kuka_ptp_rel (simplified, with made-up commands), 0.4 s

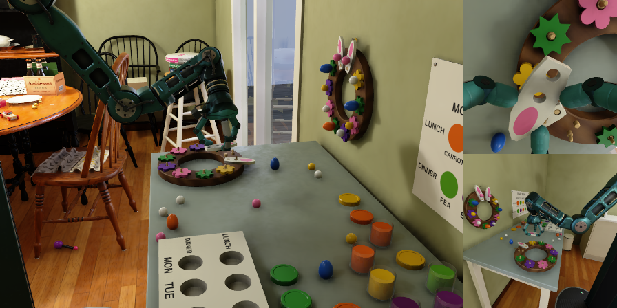R joints 12 26 93 -44 -111 -111, 482 -160 94, 0 -1 -100, 19 98 -1, 43, tips 0 -31 136, 25 15 136, -26 15 136. Torso joints 735. Base. Camera -44 -1158 521, 45 81 -37, 87 -50 -2

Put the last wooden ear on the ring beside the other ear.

PTP_REL {A1 -8.80, A2 8.49, A3 -15.81, A4 1.02, A5 1.44, A6 9.70}
GRIP(28.3)
